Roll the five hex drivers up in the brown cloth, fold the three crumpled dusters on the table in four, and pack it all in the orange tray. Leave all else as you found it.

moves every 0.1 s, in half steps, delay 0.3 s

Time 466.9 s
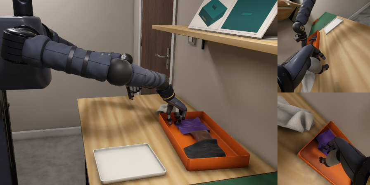C516 R545622547490599496594511534010t515529624i515565626m507543574r490540566l478539560e486547474 L492604588508598480467521592010t515471625i515435625m507456574r490460566l479461560e411562650

hold
hold
hold
hold
R500500502
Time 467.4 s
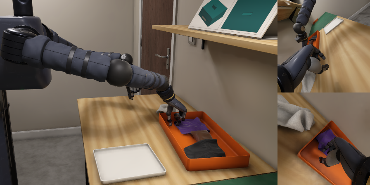C516 R545623547490599496594511534010t515529624i515565626m507543574r490540566l478539560e486548474 L492604588508598480467521592010t515471625i515435625m507456574r490460566l479461560e411562650

R502500506
R501500510
R499500512
R499500512
R501500512e501494514
R501500512i500499500
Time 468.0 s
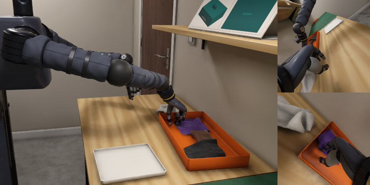C516 R545623549490599496594511534010t515529624i515565626m507543574r490540566l478539560e486548476 L492604588508598480467521592010t515471625i515435625m507456574r490460566l479461560e411562650

R501500510
R501500512
R499500512i500500499
R499500512
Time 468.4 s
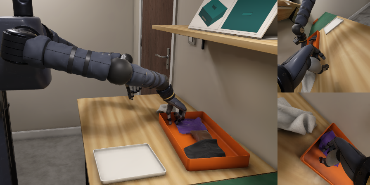C516 R545623551490599496594511534009t515529624i515564626m507543574r490540566l478539560e486547479 L492604588508598480467521592010t515471625i515435625m507456574r490460566l479461560e411562650

R501500510
R501500510
R499500508i500501501
R500500504
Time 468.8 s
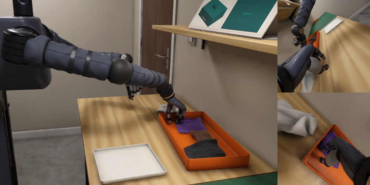C516 R545623553490599496594511534009t515529624i515563625m507543574r490540566l478539560e485548482 L492604588508598480467521592010t515471625i515435625m507456574r490460566l479461560e411562650

hold
R500500500
hold
hold
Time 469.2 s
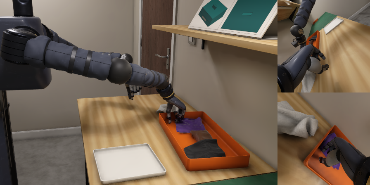C516 R545623555490599496594510534010t515529624i515564626m507543574r490540566l478539560e485548483 L492604588508598480467521592010t515471625i515435625m507456574r490460566l479461560e411562650

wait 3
R500492500i499500500
R500482500
R498466498
R496456494
R493450489
R489450485
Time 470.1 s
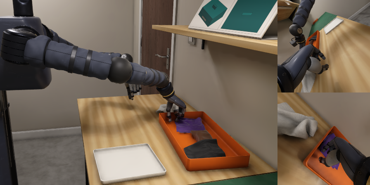C516 R545619555490599496594511534010t515529624i515564626m507543574r490540566l478539560e486546482 L492604588508598480467521592010t515471625i515435625m507456574r490460566l479461560e411562650

R489450483e508466470
R487450481
R487450481500500502500
R487450481
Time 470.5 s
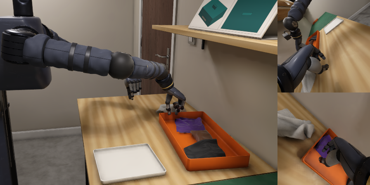C516 R543609552491599496594510534010t515529624i515564626m507543574r490540566l478539560e487540475 L492604587508598480467521592010t515471625i515435625m507456574r490460566l479461560e411562650

R487452481
R487456483
R491466487
R495478492
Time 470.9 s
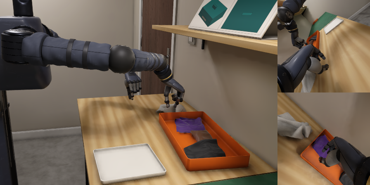C516 R540598548490599496594511534010t515529624i515564626m507543574r490540566l478539560e488534469 L492604588508598480467521592010t515471625i515435625m507456574r490460566l479461560e411562650

R496490498
hold
hold
hold
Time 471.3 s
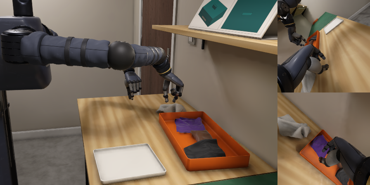C516 R539593546490599496594511534010t515529624i515564626m507543574r490540566l478539560e488532466 L492604587508598480467521592010t515471625i515435625m507456574r490460566l479461560e411562650

R498500498t500498500i500502500 L502500502500498500500t500503500i500498500
R494500498502500500500 L506500504500496500500
R488500497504498500500t500499500 L513500511502494500500t500502500
R484502495504498500500e497496480 L519500515504492498500
R476502492506498502500e498498478 L527502520506490498500
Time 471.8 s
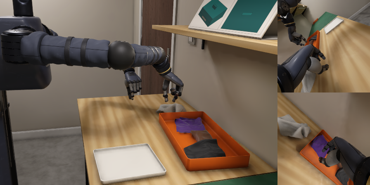C516 R538593546490599497594511534012t515527624i515566626m507543574r490540566l478539560e488532465 L493604588508598480466521592013t515473625i515434625m507456574r490460566l479461560e411562650

R470502492508498503500e496502472 L532502524506488496500
R466502492510498503500 L540500529508486497500
R465506490510496503500 L542504531508486497500
R465502492510496503500 L544502533508486497500
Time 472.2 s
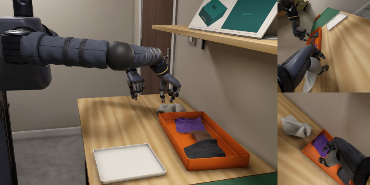C516 R534593545489599501593510536012t515527624i515566626m507543574r490540566l478539560e487532460 L498605593510598485460518590013t515473625i515433625m506456574r490460566l479461560e413561650

R463504491510496503500 L544502533508484497500
R463504489510496503500 L542502533508484497500
R463502489510496505500 L542504533510484495500
R463502491510496505500 L544502531510484495500
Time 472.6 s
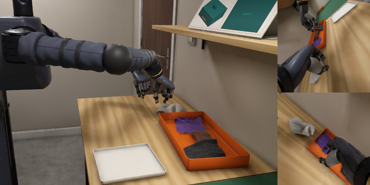C516 R526594543487599508592509539012t515527624i515566626m507543574r490540566l478539560e486534452 L508605600513599492451514586013t515473625i515433625m506456574r490460566l479461560e416561649

R463504491510496503500e490502471 L544502531508484497500
R463504489510496503500 L544504531508484497500
R465504490510498503500 L544504531508484497500
R465508490512496505500 L544506525510484497500e525490488
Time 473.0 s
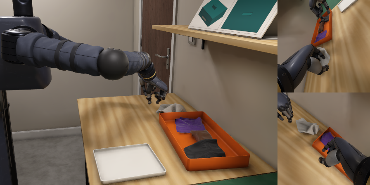C516 R518595541484598514590508542012t515527624i515566626m507543574r490540566l478539560e483535445 L517606607516599500441510580013t515473625i515433625m506456574r490460566l479461560e421560647

R465510490514494505500 L547510519510484497500
R465514490516494505500 L549514515510486497500
R465516488520494507500 L549516511510486497500
R465518488520492507500 L550518507510484497500
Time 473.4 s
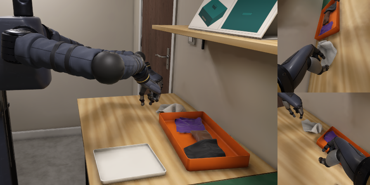C516 R510596539481596522589507545012t515527624i515566626m507543574r490540566l478539560e480538438 L527608614518598509432506573013t515473625i515433625m506456574r490460566l479461560e426559643

R467518488520492507500 L552518506512484497500
R467520488520492507500 L552520506512484499500
R467520488520492507500 L550520505510486499500
R471520490520492507500 L540524505508488499500
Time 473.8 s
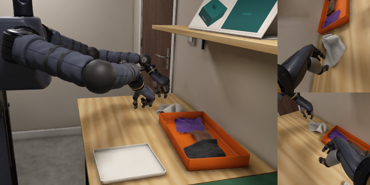C516 R503599537475591534586505551012t515527624i515566626m507543574r490540566l478539560e475542430 L538611616518597518424502565013t515473625i515433625m506456574r490460566l479461560e435559636

R476518492518492507500 L526528502506492498500
R482516495516492507500 L512530501
R488512497514494507500e495496492 L504528502
R494508498510496505500 L500520502
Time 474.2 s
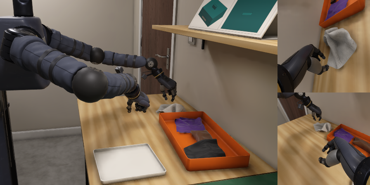C516 R496603535468584544583502556012t515527624i515566626m507543574r490540566l478539560e470546424 L546617617516595525419498559013t515473625i515433625m506456574r490460566l479461560e442559628

R496504500506498502500 L500512500
hold
hold
hold
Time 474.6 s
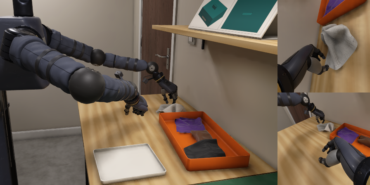C516 R494605535463579549581500559012t515527624i515566626m507543574r490540566l478539560e469545422 L547621618516595526419498558013t515473625i515433625m506456574r490460566l479461560e443560625

L500504502
L500506500498500498500
L500508500
L498508500498500496500
L498510500496500496500
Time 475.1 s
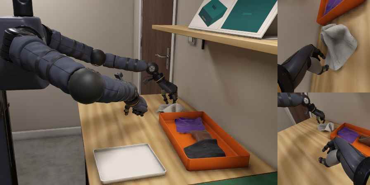C516 R494605535463579550581500559012t515527624i515566626m507543574r490540566l478539560e469545422 L547622618517595525419498558013t515473625i515433625m506456574r490460566l479461560e443561625

L500510500496498496500
L500508500
L500508500498500498500
hold
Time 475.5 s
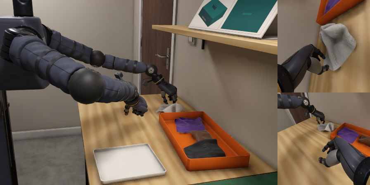C516 R494605535463579550581500559012t515527624i515566626m507543574r490540566l478539560e469545422 L547624618519595523419502558013t515473625i515433625m506456574r490460566l479461560e442563625

hold
hold
Lt501494500i500503500
Li500504500
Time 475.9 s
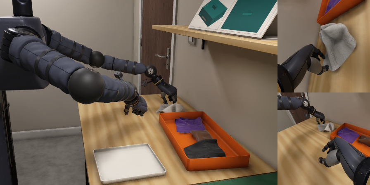C516 R494605535463579550581500559012t515527624i515566626m507543574r490540566l478539560e469545422 L547624617520595523419504558014t514474625i515433625m506456574r490460566l479461560e442563625

Lt501493500i500504500
Lt501493499i500505500
Lt501493499i500505500
Lt501494499i500505500
Lt501495500i500505500
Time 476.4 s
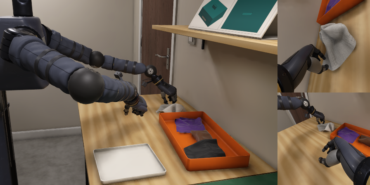C516 R494605535463579550581500559012t515527624i515566626m507543574r490540566l478539560e469545422 L547624618520595523419504558008t514470625i516437625m506456574r490460566l479461560e442563625

Lt502495500i501505500
Lt502495500i501505500
Lt502494500i501505500
Lt502494499i501505499
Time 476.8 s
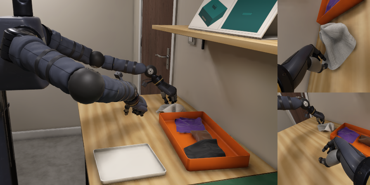C516 R494605535463579550581500559012t515527624i515566626m507543574r490540566l478539560e469545422 L547624618520595523419504558000t513465625i516443626m506456574r490460566l479461560e442563625

Lt501494500i500506499
Lt501493500i500505499
hold
L500506500t502493499i500502500
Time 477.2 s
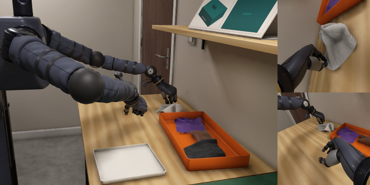C516 R494605535463579550581500559012t515527624i515566626m507543574r490540566l478539560e469545422 L547624618520595523419504558000t514461625i517449626m506456574r490460566l479461560e442563625

Lt503484495i502514495m500500499r500500499l500500499
Lt505473489i505525488m500500497r500500497l501500497
Lt505466484i506531483
Lt506466485i506530483m500500497r500500497l501499497
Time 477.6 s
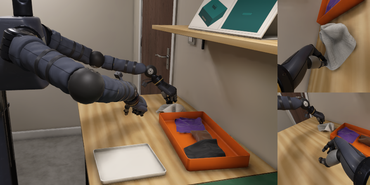C516 R494605535463579550581500559012t515527624i515566626m507543574r490540566l478539560e469545422 L547624617520595523419504558000t513459626i516448626m506456574r490460566l479461560e442563625

Lm500500497r500500497l501500498
Lm500500497r500500497l500500498
Li504519488m500500497r500500497l500500498
Lm500500497r500500497l500500498
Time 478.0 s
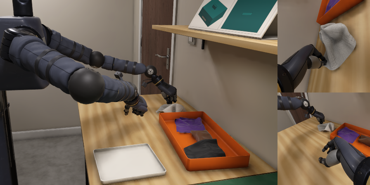C516 R494605535463579550581500559012t515527624i515566626m507543574r490540566l478539560e469545422 L547625617520595522419504558000t508453623i518456623m506456570r490460562l479460556e442563625

Lt507505502i498488504m500500497r500499497l500499498
Lt507508502i498488505m500502499r500498501l500499500
Lt507507502m500503501r500499504l500500503
Lt508486494i502510495m500501498r499499500l500499500
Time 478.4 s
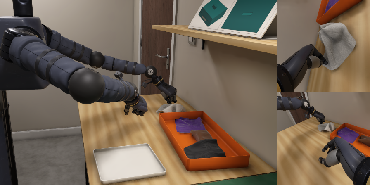C516 R494605535463579550581500559012t515527624i515566626m507543574r490540566l478539560e469545422 L547625617520595522419504558000t508450622i519460621m506454569r490460558l479460553e442563625

Lt507493498i501503499m500500497r499499497l500499498
Lt506502501i500494502r500500497
Li500493503r500499498
Lt505506503i500490504m500501502r500501503l501501502
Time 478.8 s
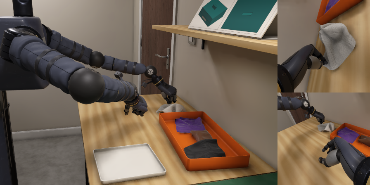C516 R494605535463579550581500559012t515527624i515566626m507543574r490540566l478539560e469545422 L547625618520595523419504558000t508450622i519460621m506455567r490458559l478459553e442563625

Lt505501501i501495502
Lt506493500i502503499l500501503
Lt507482494i503513493l500500501
Lt508473488i503521487m500500498r500499498l500500499
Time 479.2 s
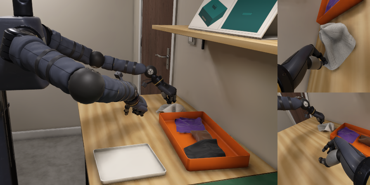C516 R494605535463579550581500559012t515527624i515566626m507543574r490540566l478539560e469545422 L547625617520595522419504558000t508452622i519458623m506456568r490459560l479459554e442563625

Lt508473487m500500497l501499498
Lm500500497r500499497l501499498
Li504517489m500500498r500499497l500499498
Lt511476489l500500498
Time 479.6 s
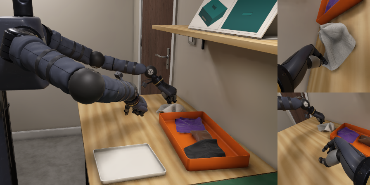C516 R494605535463579550581500559012t515527624i515566626m507543574r490540566l478539560e469545422 L547625617520595522419504558000t507449622i519462620m506453567r490458559l479459554e442563625

Lt507509502i499487505m500503500r500500502l500501501
Lt507510502m500504503r500501505l501502504
Lt506509501i499487505m500504505r500502506l501502506
Lt506503500i500493503m500502503l500501503
Lt506495500i501501500r500500501
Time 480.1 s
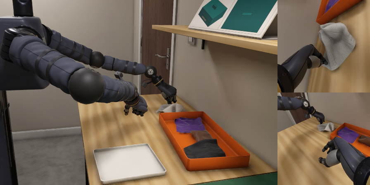C516 R494605535463579550581500559012t515527624i515566626m507543574r490540566l478539560e469545422 L547625617520595522419504558000t508450622i519459622m506454567r490458558l478459553e442563625

Lt508484495i503511494m500500498r500499498l500499498
Lt509475490i504520488m500500497r500500497
Li504519488r500500497l501499498
Lm500500497r500500497l501499498
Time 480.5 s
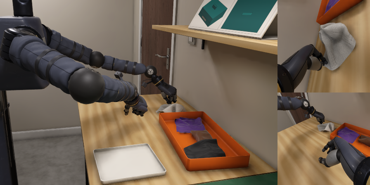C516 R494605535463579550581500559012t515527624i515566626m507543574r490540566l478539560e469545422 L547625617520595522419504558000t508451621i519459622m506457571r490459563l478461557e442563625

Lt510476490l501499498
Lt506509503i498485506m500500497r500499498l500499498
Lt506510502m500502499r500500502l500501502
Li499486505m500502501r500501505l500501504
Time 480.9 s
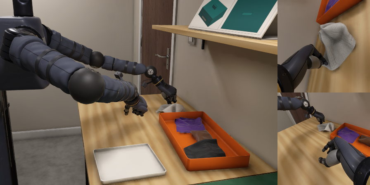C516 R494605535463579550581500559012t515527624i515566626m507543574r490540566l478539560e469545422 L547625617520595522419504558000t508449622i519463620m506455570r490459559l479459553e442563625

Lt507494499i501501500l500501504
Lt508483495i503512494m501500500r500500501l500500501
Lt510474489i505521486m501500497r500499498l500500498
Li504520487m500500497r500500497
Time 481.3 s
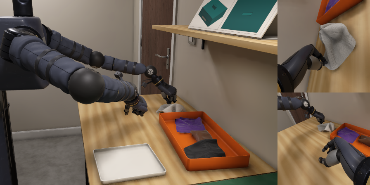C516 R494605535463579550581500559012t515527624i515566626m507543574r490540566l478539560e469545422 L547625617520595522419504558000t508452621i519457623m506456570r490460562l479460556e442563625

Lt510476489i504517489m500500497r499500497l501499498
Li503513492m500500497r499500497l501499498
Lt509483492i502507496m500500497l501499498
Lt506511502i498485506m500500497r500499498l500499498
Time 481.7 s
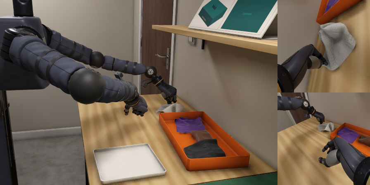C516 R494605535463579550581500559012t515527624i515566626m507543574r490540566l478539560e469545422 L547625617520595522419504558000t508448621i519464619m506454569r490459560l478460554e442563625

Li499485506m500502499r500499501l500500501
Lt506506502i500491504m500503501r500500503l500501503
Lt506507503i500489504m500502504r500501505l501502505
Lt506502502i500497501m500501504r500501504
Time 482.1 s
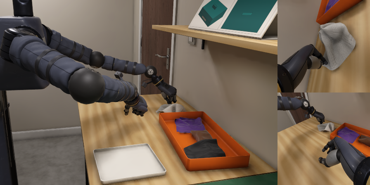C516 R494605535463579550581500559012t515527624i515566626m507543574r490540566l478539560e469545422 L547625617520595522419504558000t508451621i519459622m506454567r490458558l478459553e442563625

Lt507490498i501507496m500500502r500500502l501500501
Lt508479493i503516490m500500498r500499498l500499498
Lt510474490i505519488m500500497r500500497
Lt510476489m500500497r500500497l500500498
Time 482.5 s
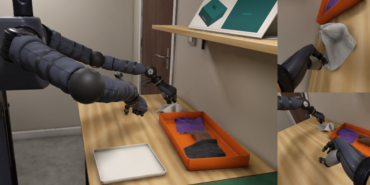C516 R494605535463579550581500559012t515527624i515566626m507543574r490540566l478539560e469545422 L547625617520595522419504558000t508452621i519460622m506456571r490459563l479461557e442563625

Lt510477489i504514491m500500497r500499497l500499498
Lt507510502i498484506m500501498r500499500l500500499
Li498484507m500502501r500500503l501501502
Lt507505501i500490504m500503501
Lt506504502i500491504m500501501
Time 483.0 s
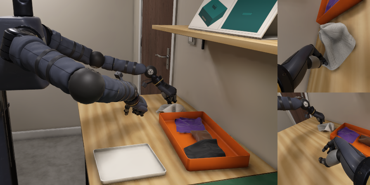C516 R494605535463579550581500559012t515527624i515566626m507543574r490540566l478539560e469545422 L547625617520595522419504558000t507448621i519463620m506454569r490459559l478459554e442563625

L500498500t505511503i500485505m500501501r500500502l500500501
L500494500t504522504i499475506m500500502r500500502l500500502
L500488500t504527502i499472504m500500504r500501503
L500484500t504522501i499476502r500500502l500500502
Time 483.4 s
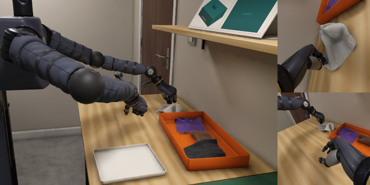C516 R494605535463579550581500559012t515527624i515566626m507543574r490540566l478539560e469545422 L547625617520595522419504558000t508451621i519458622m506456570r490459562l479461556e442563625

L500482502500496500500t501511500i498488500r500500502l500500502
L498484502496490500500t501504501i498496500r500500501
L498488502492482501500
L498494502490474503500t501499500i499501499e497492508
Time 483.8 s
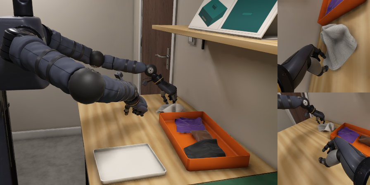C516 R494605535463579550581500559012t515527624i515566626m507543574r490540566l478539560e469545422 L547622617520595523418504557020t513478623i518428626m506456574r490459565l479461559e441562627

L498496504490470503500t501499500
L498498504490470503500t501499500
R500500500 L496498504488470503500t502499501i499501500
L496498504488470503500t501499500
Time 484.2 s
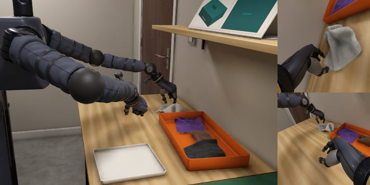C516 R494605535463579550581500559012t515527624i515566626m507543574r490540566l478539560e469545422 L546620618515597519409506542021t513478624i516429626m506456574r490459566l478461560e440561629

L498498506488470503500
L498498504488470503500
L498498502490470505500
L496498502490470505500
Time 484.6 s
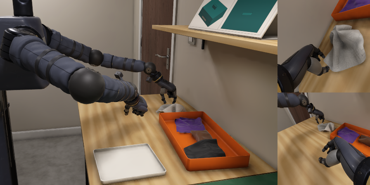C516 R494605535463579550581500559012t515527624i515566626m507543574r490540566l478539560e469545422 L545620619509599513402506520019t515477624i515429626m506456574r490459566l478461560e440562629

L496496504488470503500
L496498506490470503500
L498498506492474503500
L498498502492480501500
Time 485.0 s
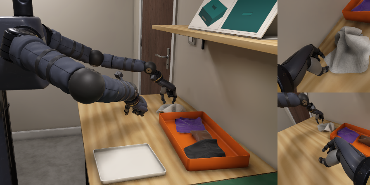C516 R494605535463579550581500559012t515527624i515566626m507543574r490540566l478539560e469545422 L544619619504600506400504497019t515477624i515429626m506456574r490459566l479461560e440562628

L498498502494486502500
L498500502498490502500
hold
hold
